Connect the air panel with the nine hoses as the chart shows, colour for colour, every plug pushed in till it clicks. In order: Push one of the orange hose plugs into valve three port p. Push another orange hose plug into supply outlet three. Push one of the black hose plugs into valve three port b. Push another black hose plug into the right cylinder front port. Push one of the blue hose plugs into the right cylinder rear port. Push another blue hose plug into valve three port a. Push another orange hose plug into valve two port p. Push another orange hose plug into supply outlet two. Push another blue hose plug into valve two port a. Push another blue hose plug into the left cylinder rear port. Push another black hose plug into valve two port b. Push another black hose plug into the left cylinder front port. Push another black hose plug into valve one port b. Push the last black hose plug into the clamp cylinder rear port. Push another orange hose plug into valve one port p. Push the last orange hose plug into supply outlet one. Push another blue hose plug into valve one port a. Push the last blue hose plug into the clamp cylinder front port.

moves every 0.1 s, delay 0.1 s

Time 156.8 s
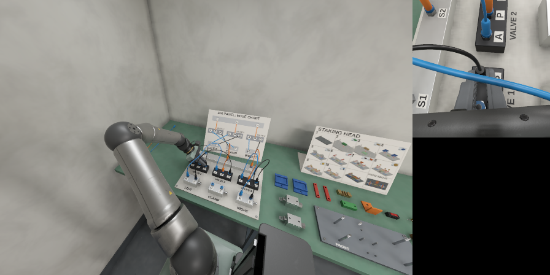C539 R497669392565575486478500402012e434569335 E433539

hold
hold
hold
R501507500
R501502500e508492501
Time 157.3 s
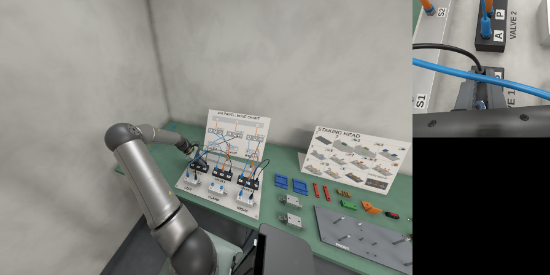C539 R497669392566574486478500402011e433569334 E433539

R501500500
R501499500
hold
hold
R501499500500500500513
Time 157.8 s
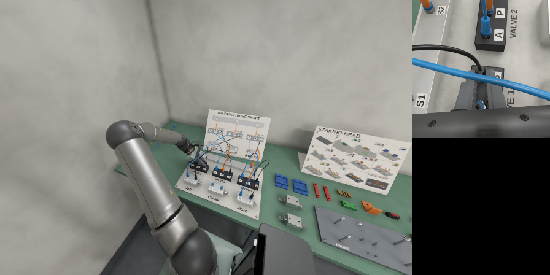C539 R497669391564576486478500402011e435567334 E433539

R501500500
hold
R499501500
hold
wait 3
R496491501
